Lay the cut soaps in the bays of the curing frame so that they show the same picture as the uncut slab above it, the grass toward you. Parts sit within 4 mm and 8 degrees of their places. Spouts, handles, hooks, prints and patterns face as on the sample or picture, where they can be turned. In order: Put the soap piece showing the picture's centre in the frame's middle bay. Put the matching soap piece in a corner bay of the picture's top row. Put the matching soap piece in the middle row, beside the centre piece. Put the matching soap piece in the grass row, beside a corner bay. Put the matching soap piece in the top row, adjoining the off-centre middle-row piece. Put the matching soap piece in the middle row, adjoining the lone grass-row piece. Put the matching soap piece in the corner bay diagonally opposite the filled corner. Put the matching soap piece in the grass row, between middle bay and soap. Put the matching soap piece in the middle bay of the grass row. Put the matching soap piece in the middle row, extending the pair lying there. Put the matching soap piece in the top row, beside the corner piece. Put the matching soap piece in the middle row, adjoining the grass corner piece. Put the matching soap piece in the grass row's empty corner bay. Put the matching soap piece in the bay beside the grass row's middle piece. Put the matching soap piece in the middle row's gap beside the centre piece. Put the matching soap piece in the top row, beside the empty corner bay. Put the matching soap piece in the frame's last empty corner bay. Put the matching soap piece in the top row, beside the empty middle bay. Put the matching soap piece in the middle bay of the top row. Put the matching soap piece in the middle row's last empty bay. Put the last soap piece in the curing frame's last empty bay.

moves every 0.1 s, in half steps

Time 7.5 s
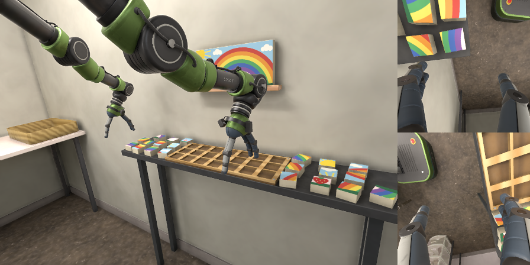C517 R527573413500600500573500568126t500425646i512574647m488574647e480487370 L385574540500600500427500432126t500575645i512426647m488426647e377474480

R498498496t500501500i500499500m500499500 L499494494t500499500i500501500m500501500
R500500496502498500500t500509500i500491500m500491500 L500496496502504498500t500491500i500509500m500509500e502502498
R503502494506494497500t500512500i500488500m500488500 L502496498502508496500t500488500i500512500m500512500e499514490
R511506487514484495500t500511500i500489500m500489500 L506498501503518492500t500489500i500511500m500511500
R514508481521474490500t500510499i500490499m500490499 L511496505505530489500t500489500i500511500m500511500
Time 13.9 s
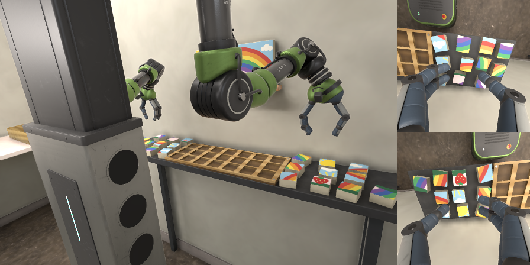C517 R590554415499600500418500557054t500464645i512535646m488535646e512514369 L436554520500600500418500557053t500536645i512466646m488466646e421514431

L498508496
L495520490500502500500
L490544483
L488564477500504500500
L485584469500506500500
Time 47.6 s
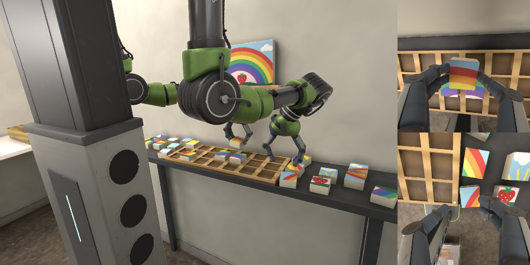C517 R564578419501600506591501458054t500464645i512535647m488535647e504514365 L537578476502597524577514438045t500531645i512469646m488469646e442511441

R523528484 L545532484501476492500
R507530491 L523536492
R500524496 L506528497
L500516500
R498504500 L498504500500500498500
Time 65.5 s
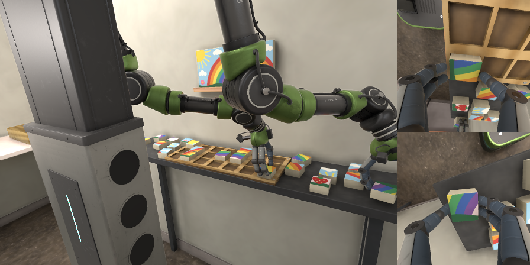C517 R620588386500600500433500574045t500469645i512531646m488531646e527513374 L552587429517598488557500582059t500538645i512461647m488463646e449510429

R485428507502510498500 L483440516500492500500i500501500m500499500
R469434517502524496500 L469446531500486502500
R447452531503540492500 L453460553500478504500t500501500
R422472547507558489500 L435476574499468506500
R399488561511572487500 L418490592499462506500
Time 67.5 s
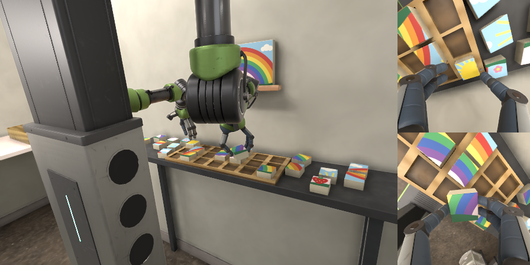C517 R528577447518598512598481511045t500469645i512531646m488531646e508513359 L478578513513599505452501588060t500539645i512462647m488462646e421514431

R367498587500584518500 L400498614504458500500
R369498586503586512500 L402500611504458500500
R375502582505582508500 L409500605504462500500
R386504575507572505500 L420502592504468500500
R407512561506556503500 L438508572502476500500
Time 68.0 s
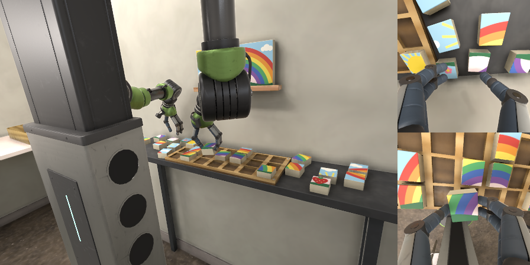C517 R501577464516599503588487454045t500469645i512531646m488531646e512514367 L458578536511599510429501571060t500539645i512462647m488462646e425514440

R432522544506538503500 L458518548502486500500
R454530528504522502500 L474526528502492502500
R477534512 L489530511
R490528505 L496524502
R498518500
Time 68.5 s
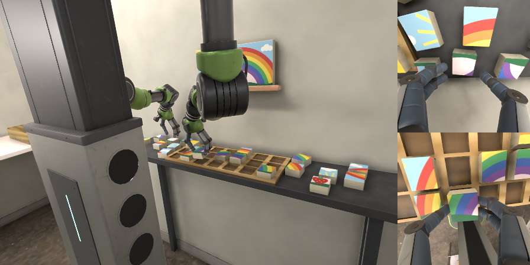C517 R494584469516599502581488443045t500469645i512531646m488531646e512514373 L454584542510599511426500567060t500539645i512462647m488462646e427513445

L502504498
hold
hold
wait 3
R502498496 L500498496
hold
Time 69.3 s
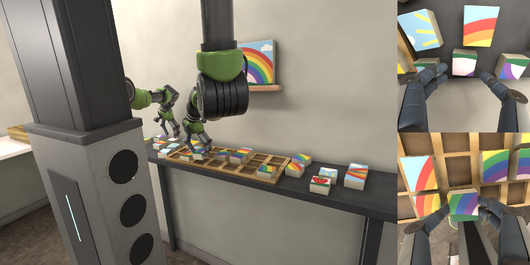C517 R494584469516599503581489443045t500469645i512531646m488531646e512514373 L454584541510599512426500567060t500539645i512462647m488462646e427513445

R502500496
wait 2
R500498498
R500500498 L502500498t500499500
R500510498 L502512496t500496500i500503500m500503500
R498522496 L502528496t500500501i500501500m500500501
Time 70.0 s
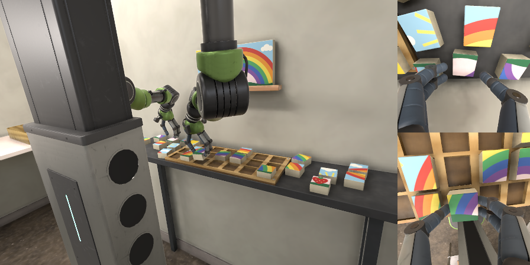C517 R494585469516599503581489443045t500469645i512531646m488531646e512514373 L454585541510599512426500567059t500538645i512462647m488462646e427513445

R494524497 L499536494t500500501m500501500
R489518495 L500536496t500501500
R492510497499502506500 L500528496
R500508498497502516500 L500520498
R508510499496500522500 L500510498
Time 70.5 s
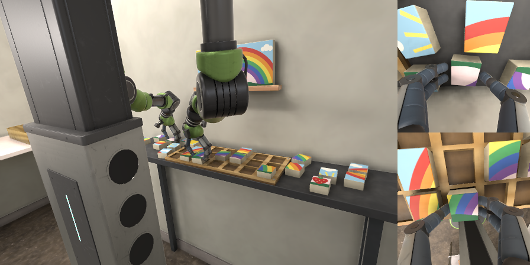C517 R493589468513599502581491442045t500469645i512531646m488531646e512514373 L454592541510599512426500567058t500538645i512463647m488464646e428513446

R510512499496500524500
R508508499498500518500
hold
hold
hold
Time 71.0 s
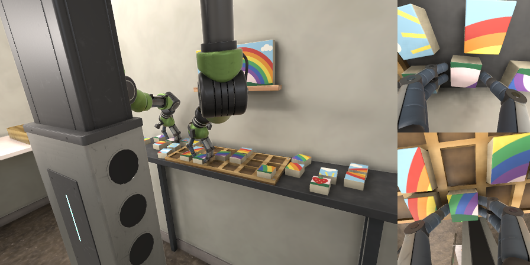C517 R494591469501600500582500442045t500469645i512531646m488531646e512514374 L454593541510599512426500567058t500538645i512463647m488464646e428513447

Rt500510498i500490498m500491498 Lt500497500i500503500m500503500
Rt500504499i500496499m500496499 Lt500495500i500505500m500505500
Rt500499500i500501500m500501500
Rt500498500i500502500m500502500 Lt500495500i500505500m500505500
Rt500498500i500503500m500503500 Lt500495500i500505500m500505500
Lt500501500i500505500m500501500
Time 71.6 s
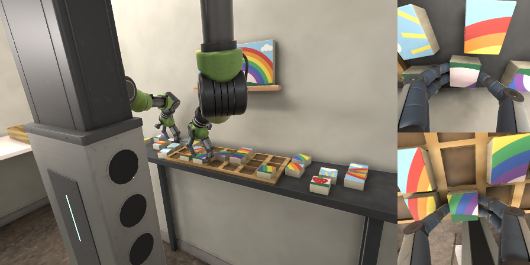C517 R494591469501600500582500442049t500467645i512533646m488534646e512514374 L454593541510599512426500567047t500533646i512469647m488469647e428513447

Rt500498500 Lt500497500i500502500m500502500
Lt500492498i500505499m500505499
Rt500498500 Lt500486497i500508498m500509498
Lt500486497i500509498m500510498
R500498498t500497500 L500496498t500486497i500511498m500511498
R500486498 L500486498
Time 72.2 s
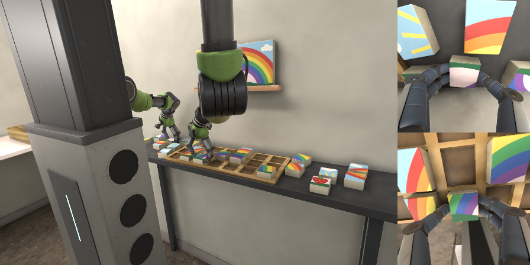C517 R494591469501600500582500442051t500466645i512534646m488534646e512514374 L454592541510599512426500567045t500531645i512469647m488469647e428513447

R500472498 L500472498t500487497
R504454498 L502454496
R510444495 L503442492
R527444491502504498500 L512440481
R547454486504506496500 L523448466500498498500
